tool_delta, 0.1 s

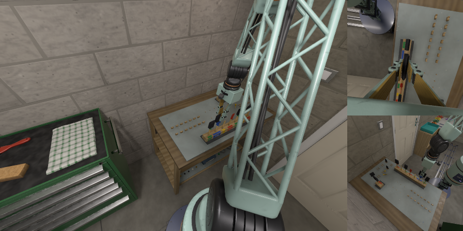R 324 636 640, 0 100 -1, -48 0 88, 15. Base. Camera 860, 0 70 72, 100 0 0

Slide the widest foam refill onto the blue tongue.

R500500517500500500485
